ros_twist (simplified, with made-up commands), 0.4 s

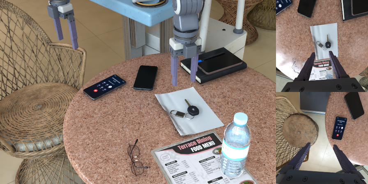R 600 107 175, 0 0 -100, 0 100 0, 80. L 460 507 138, 0 0 -100, -91 42 0, 48. Camera 1101 1035 733, -52 -60 -61, -73 68 -4

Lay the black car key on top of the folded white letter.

right_twist: {linear: {x: 0.000, y: 0.000, z: 0.000}, angular: {x: 0.00, y: 0.00, z: 0.00}}
right_gripper: {position: 0.080}
left_twist: {linear: {x: 0.001, y: 0.001, z: 0.001}, angular: {x: 0.00, y: 0.00, z: 0.00}}
left_gripper: {position: 0.048}
